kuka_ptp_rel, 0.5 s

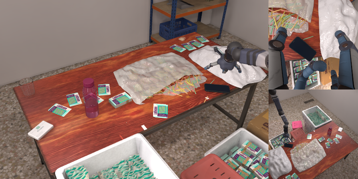R joints 1 14 68 32 -52 100, 466 -129 143, 40 -33 -85, -66 -75 -2, 150, tips 0 -97 142, 86 0 147, 0 98 140, 20 0 94. Torso joints 518. Base. Camera -372 1010 1005, 67 -42 -61, -53 -85 0

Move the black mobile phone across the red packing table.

PTP_REL {A1 0.20, A2 0.14, A3 -1.02, A4 -0.77, A5 0.76, A6 0.73}
SET_torso({t1 -38.0})
